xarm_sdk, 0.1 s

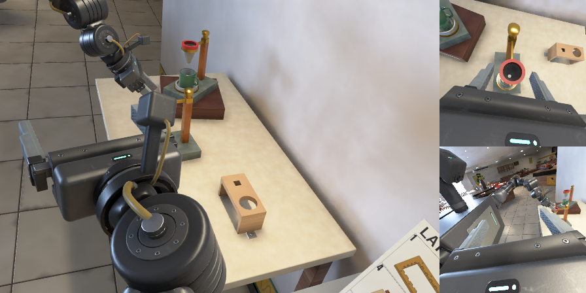R 340 -155 1314, -20 98 -7, 98 19 -5, 110. L 553 386 1018, 67 -5 -74, -9 -100 -1, 76. Base. Camera 323 -519 1567, 36 71 -61, 92 -36 13
right.set_servo_cartesian([340.1, -154.7, 1313.8, -145.1, -85.1, 66.3])
right.set_gripper_position(850)
left.set_servo_cartesian([552.5, 386.5, 1017.5, -179.4, -41.9, -5.3])
left.set_gripper_position(589)
base.move(0.0, 0.0, 0.0)

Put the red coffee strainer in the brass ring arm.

right.set_servo_cartesian([338.6, -154.8, 1314.2, -145.9, -85.2, 67.1])
left.set_servo_cartesian([517.1, 384.2, 1030.1, -179.6, -42.0, -5.2])
base.move(0.1, 0.0, 0.0)
